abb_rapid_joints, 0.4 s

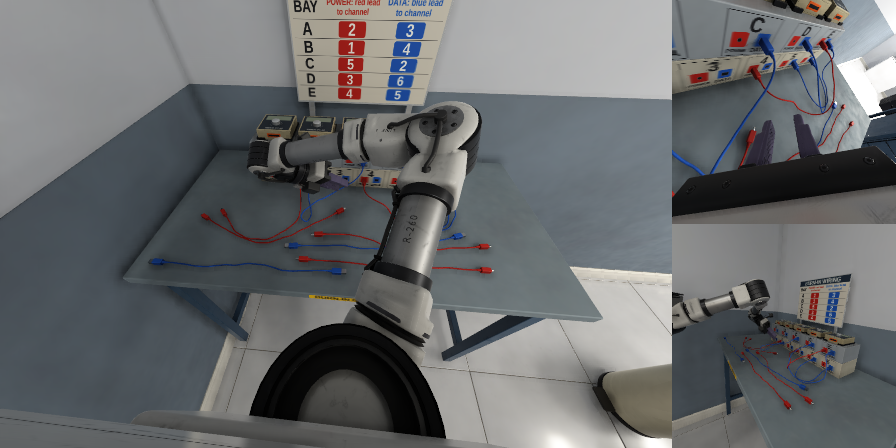R joints 27 113 -104 110 -106 114 86, 743 40 127, 36 -74 -57, -33 -67 66, 28. Torso joints 606. Base. Head 5 50. Camera 247 7 543, 64 6 -76, 9 -100 0
MoveAbsJ [26.6,113.1,-104.4,109.9,-106.0,113.7,86.3], vmax, fine, tool0;
g_MoveTo 28.0;
Set_torso [606.1];
Set_base [0.0,0.0,0.0];
Set_head [5.0,49.9];

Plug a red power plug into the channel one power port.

MoveAbsJ [31.0,112.5,-102.2,113.6,-102.6,107.3,102.9], vmax, fine, tool0;
Set_torso [607.3];
